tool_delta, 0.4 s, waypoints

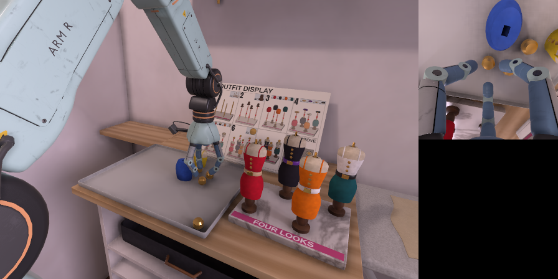R -11 328 617, 0 100 -1, 69 1 72, 38, tips 0 -27 147, 23 13 147, -23 13 146. Base. Camera 385, 1 36 93, 100 -3 0

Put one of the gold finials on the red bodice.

R500500533500500500492t500504499i495498499m505498499 B500500500
